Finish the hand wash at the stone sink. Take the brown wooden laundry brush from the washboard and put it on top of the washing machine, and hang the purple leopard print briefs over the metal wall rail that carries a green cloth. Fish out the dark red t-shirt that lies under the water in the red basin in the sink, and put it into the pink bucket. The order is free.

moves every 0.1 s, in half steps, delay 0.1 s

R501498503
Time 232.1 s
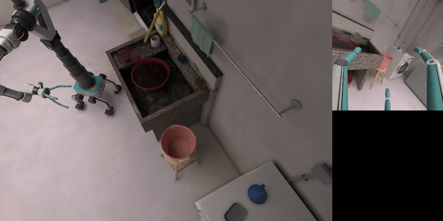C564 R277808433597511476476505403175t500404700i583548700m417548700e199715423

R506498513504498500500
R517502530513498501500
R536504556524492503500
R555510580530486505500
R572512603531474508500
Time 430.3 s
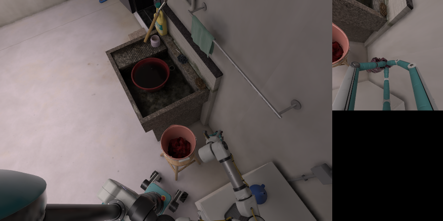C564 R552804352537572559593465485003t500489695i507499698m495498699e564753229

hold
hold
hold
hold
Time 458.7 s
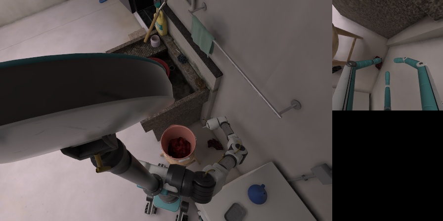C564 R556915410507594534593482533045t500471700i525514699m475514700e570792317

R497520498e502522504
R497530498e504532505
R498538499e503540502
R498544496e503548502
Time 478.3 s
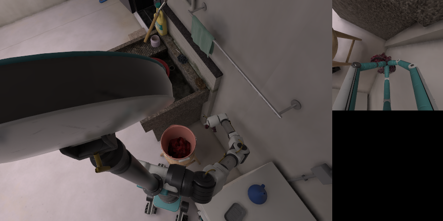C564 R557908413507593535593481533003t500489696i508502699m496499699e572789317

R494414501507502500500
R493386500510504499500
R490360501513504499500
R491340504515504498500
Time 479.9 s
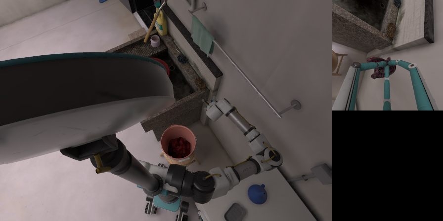C564 R551815415514575564593467518003t500489696i508502699m496499699e599755301

R492436495
R494466498
hold
hold
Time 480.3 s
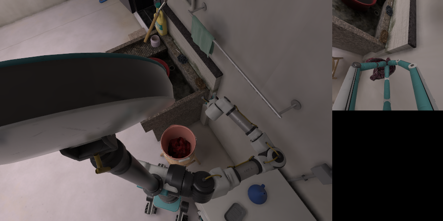C564 R550804415515572567593466516003t500489696i508502700m496499699e599753301

hold
hold
hold
R496498500
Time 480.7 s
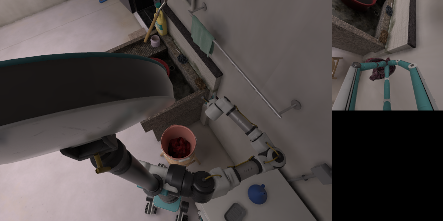C564 R550804415515572568593466516003t500489696i508502700m496499699e599753301

hold
hold
hold
hold
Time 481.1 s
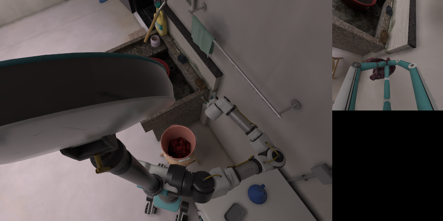C564 R549804415515572567593466516003t500489696i508502700m496499699e599753301

hold
hold
hold
hold
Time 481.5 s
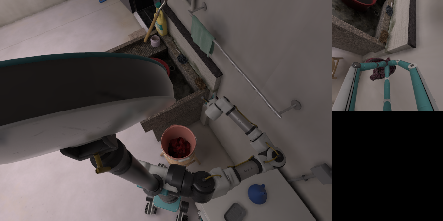C564 R549804415515572567593466516003t500489696i508502700m496499699e599753301

hold
hold
hold
hold
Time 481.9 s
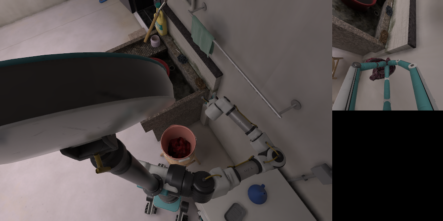C564 R549804415515572568593466516003t500489696i508502700m496499699e599753301

hold
hold
hold
hold
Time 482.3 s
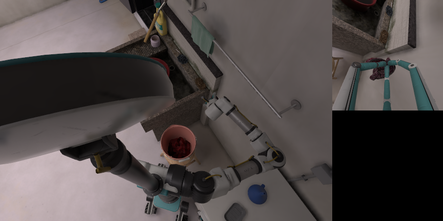C564 R549804415515572568593466516003t500489696i508502700m496499699e599753301

hold
hold
hold
hold
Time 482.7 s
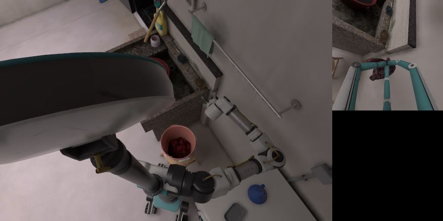C564 R549804415515572568593466516003t500489696i508502700m496499699e599753301

hold
hold
hold
hold
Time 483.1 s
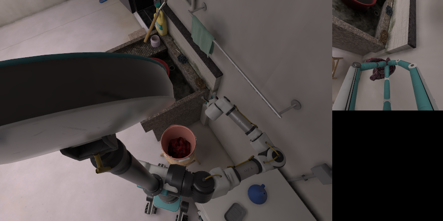C564 R549804415515572568593466516003t500489696i508502700m496499699e599753301

hold
hold
hold
hold
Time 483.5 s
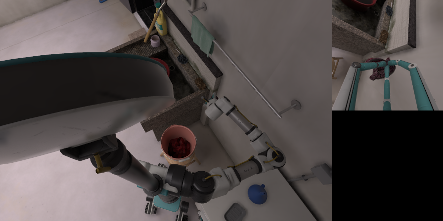C564 R549804415515572568593466516003t500489696i508502700m496499699e599753301

hold
hold
hold
hold
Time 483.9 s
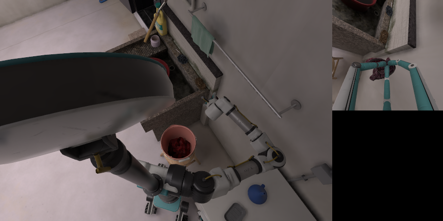C564 R549804415515572568593466516003t500489696i508502700m496499699e599753301

hold
B498501498
B491505490
B479512477
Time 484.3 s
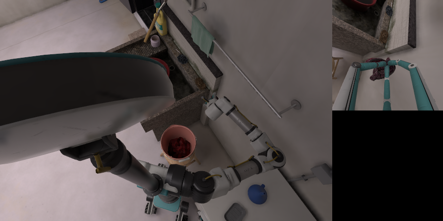C564 R550804414515572567593466516003t500489696i508502700m496499699e599753299

B467521462
B457528450
B450533442
B446535438
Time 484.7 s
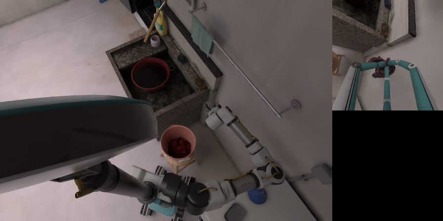C564 R553804392523572565594466505003t500489696i508502700m496499699e586753270

B445535436
B447533439
B453529445
B462524455
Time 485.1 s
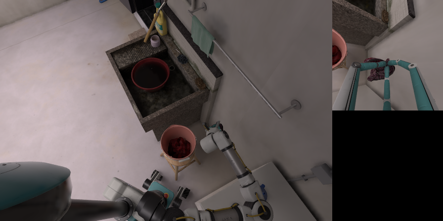C564 R551804358534572560593465489003t500489696i508501700m496499699e563753232

B472517467
B484509481
B495505493
B501509499
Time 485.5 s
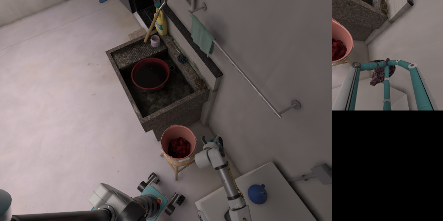C564 R548804342539572557592465481002t500489696i508501700m496499699e553753218

B502519500
B502531499
B502542499
B502552498
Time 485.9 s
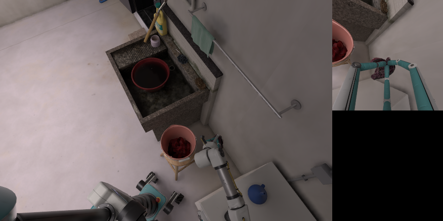C564 R544804346539572557592466480002t500489696i508501700m496499699e545753226

B502559497
B502564496
B502567496
B503570497
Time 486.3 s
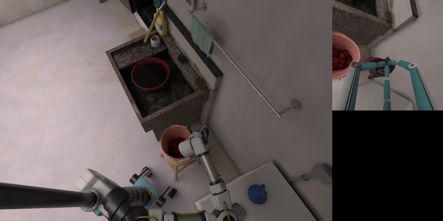C564 R524804363540572557592465480003t500489696i508501700m496499699e525753242

B503571497
B503572496
B503570496
B503567496
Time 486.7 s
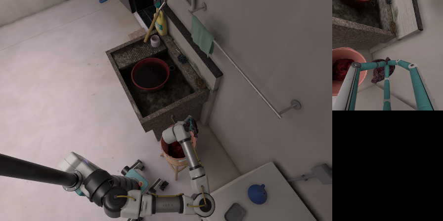C564 R503804380540572556591465479002t500489696i508501700m496499699e503753258

B503562497
B502556497
B502548498
B501539498
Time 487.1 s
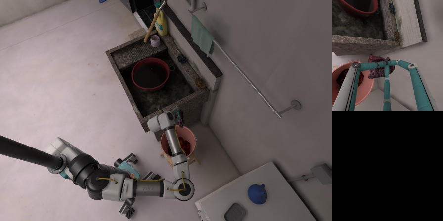C564 R485804395541572556591465478002t500489696i508501700m496499699e485753272

B501529499
B501518499
B501508500
B502505499
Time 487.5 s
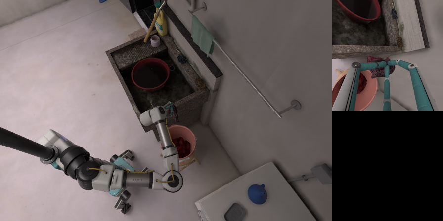C564 R477804402541572556591465478002t500489696i508501700m496499699e478753276

B504509499
B508517498
B512525498
B516532497
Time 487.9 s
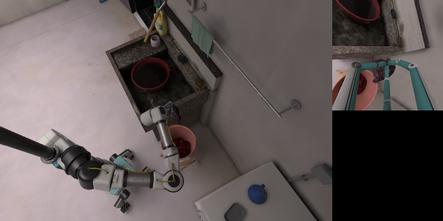C564 R478804404541572556591466477002t500489696i508501700m496499699e476753283

B519538496
R490496505 B522543495
B525547494
B528551494
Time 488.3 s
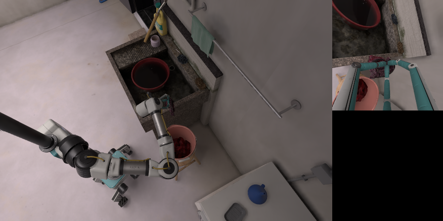C564 R470804420542572555591466476002t500489696i508501700m496499699e468753300

B530556494
B532560494
B534563493
B535566493
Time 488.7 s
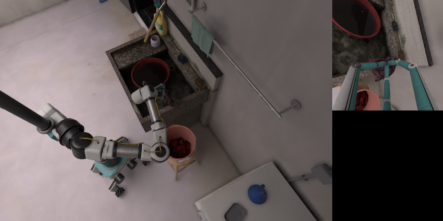C564 R462804442543572555590466475002t500489696i508501700m496499699e457753322

B535567493
B535568493
B536568492
B535567492
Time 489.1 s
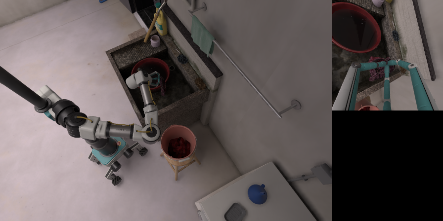C564 R452804468544572554590466473002t500489696i508501700m496499699e445753348

B534565493
B533563493
B532561493
B530557494
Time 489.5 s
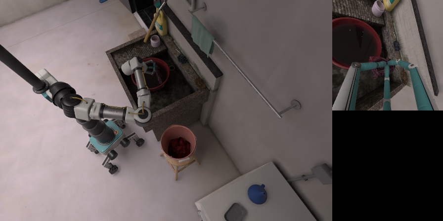C564 R444804493545572553589466471002t500489696i508501699m496499699e434753372

B527552495
B525547495
B522542495
B519536496
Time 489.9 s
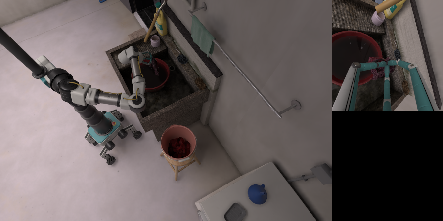C564 R438804514546572552589465470002t500489696i508501699m496499699e426753391

B515530497
B512523498
B509516498
B505509499
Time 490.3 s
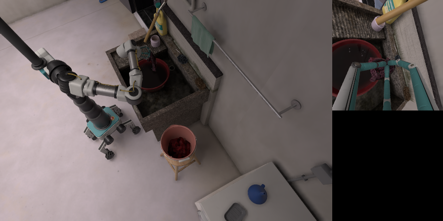C564 R434804525546572551589465469002t500489696i508501699m496499699e423753401

hold
hold
hold
hold
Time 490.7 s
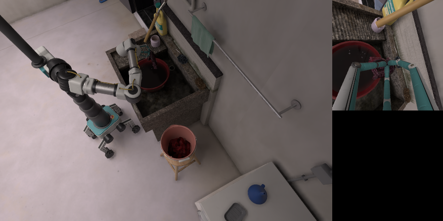C564 R434804526546572552589466469002t500489696i508501699m496499699e422753401

hold
hold
hold
hold
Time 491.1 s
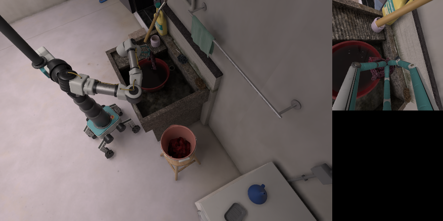C564 R434804526546572552589466469002t500489696i508501699m496499699e422753402

hold
hold
hold
hold
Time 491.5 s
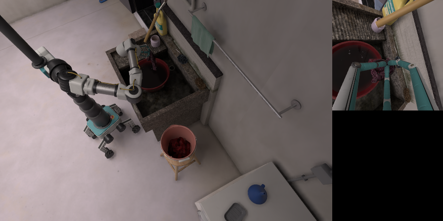C564 R434804526546572552589466469002t500489696i508501699m496499699e422753403

hold
hold
hold
hold
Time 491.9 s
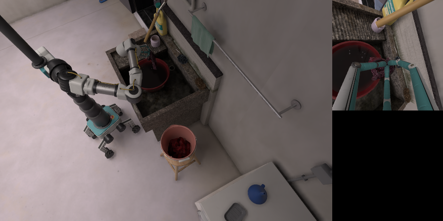C564 R434804526546572552589466469002t500489696i508501699m496499699e422753403

hold
hold
hold
hold
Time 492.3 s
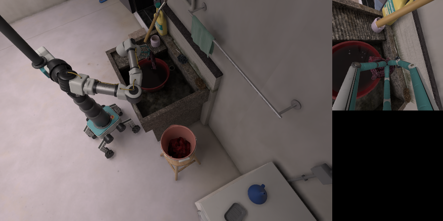C564 R434804526546572552589466469002t500489696i508501699m496499699e422753402

hold
hold
hold
hold
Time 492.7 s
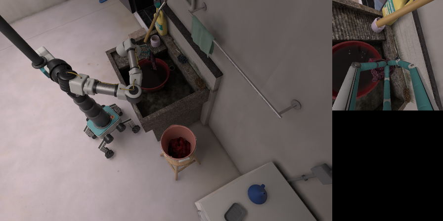C564 R434804526546572552589466469002t500489696i508501699m496499699e422753402

hold
hold
hold
hold
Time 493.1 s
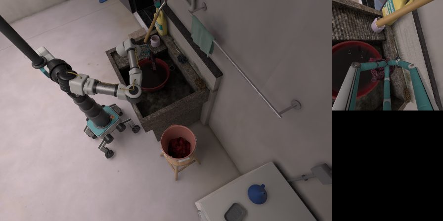C564 R434804526546572552589466469002t500489696i508501700m496499699e422753402

hold
hold
hold
hold
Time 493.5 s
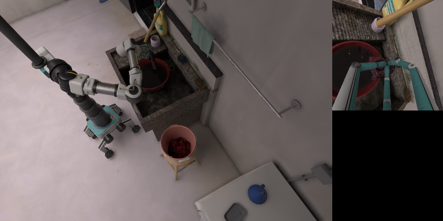C564 R434804526546572552589466469002t500489696i508501699m496499699e422753402

hold
hold
hold
hold
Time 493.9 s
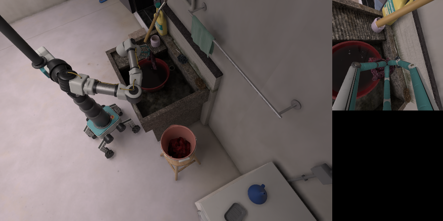C564 R434804526546572552589466469002t500489696i508501700m496499699e422753402

hold
hold
hold
hold
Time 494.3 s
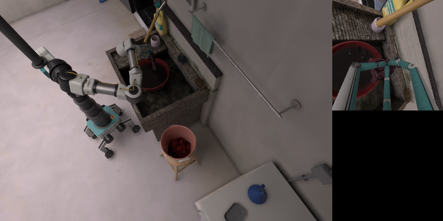C564 R434804526546572552589466469002t500489696i508501700m496499699e422753402

R479498508500498500500
R457500520500494500500
R428502535497488501500
R406504547497484501500
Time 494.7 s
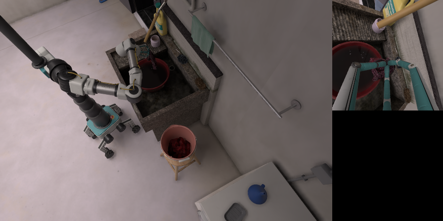C564 R431804528545572552589466470002t500489696i508501700m496499699e422754405

R392504554497482501500
R384504556497482501500
R382504558497482501500
R380504558497480501500
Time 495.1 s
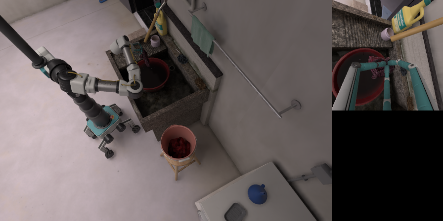C564 R414806536540573555592466480002t500489696i508501700m496499699e422757418

R380506558496480502500
R380506558496480502500
R381504560498480503500
R382506558499480502500
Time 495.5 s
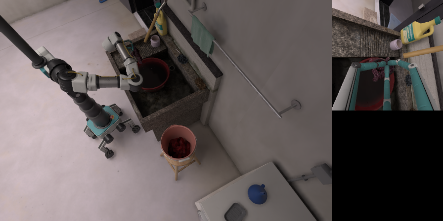C564 R394807546533575558594466491002t500489696i508501700m496499699e420761433

R382506558499480502500
R382510558497480501500
R389518555497482501500
R397526550497484501500
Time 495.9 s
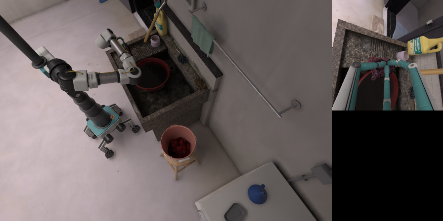C564 R375809556525576560594467502002t500489696i508501699m496499699e414764449

R412534541497486501500
R431538534496490502500
R446546525496492502500
R458552521
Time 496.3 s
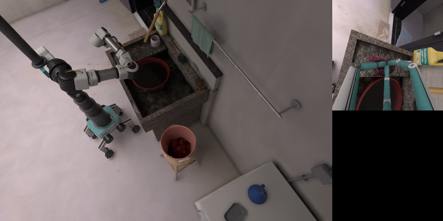C564 R361815563520577560594468509002t500489696i508501699m496499699e409767458

R468560517497496501500
R480562520
R495560523
R514560523
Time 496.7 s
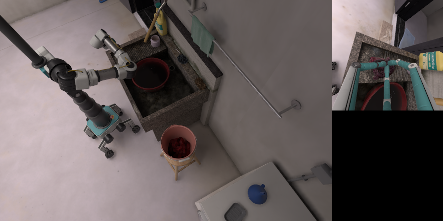C564 R356824566519578559594469511002t500489696i508501699m496499699e405772460

R527554524499502502500
R537552524
R542550524500502500500
R544548524500502500500
